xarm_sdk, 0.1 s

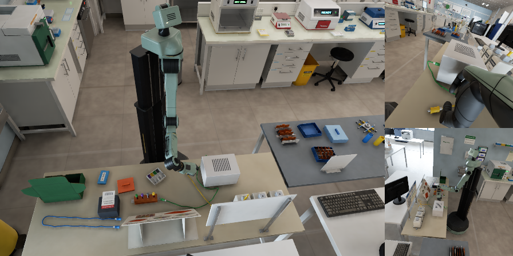R 416 -231 74, -20 22 -95, 81 59 -4, 14, tips 22 33 129, 23 80 131, 8 52 89, -13 48 80. Base. Camera 893 -1016 1571, -34 56 -75, 82 58 6
arm.set_servo_cartesian([416.0, -231.5, 73.8, -177.7, -17.1, 125.3])
arm.set_gripper_position(106)
arm.move_thumb(22.0, 32.8, 128.5)
arm.move_index(23.0, 80.0, 130.6)
arm.move_middle(8.2, 52.4, 89.3)
arm.move_ring(-13.4, 48.2, 79.6)
base.move(0.0, 0.0, 0.0)

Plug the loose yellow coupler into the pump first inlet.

arm.set_servo_cartesian([418.2, -235.4, 63.9, -179.4, -19.3, 133.8])
arm.set_gripper_position(107)
arm.move_thumb(22.3, 33.5, 128.5)
arm.move_index(22.7, 80.6, 130.6)
arm.move_middle(7.4, 52.0, 89.1)
arm.move_ring(-13.4, 48.2, 79.2)
